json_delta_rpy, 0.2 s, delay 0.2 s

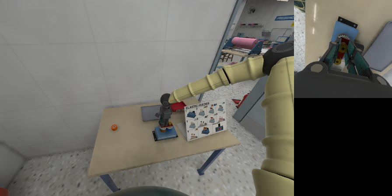R 651 -156 162, 0 -1 -100, 98 22 0, 22. Camera 138 -4 782, 81 -3 -59, -4 -100 0

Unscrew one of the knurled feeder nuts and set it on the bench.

{"arm": {"rotation": {"roll": -0.2, "pitch": 0.1, "yaw": 22.0}, "grip": 0.11}}
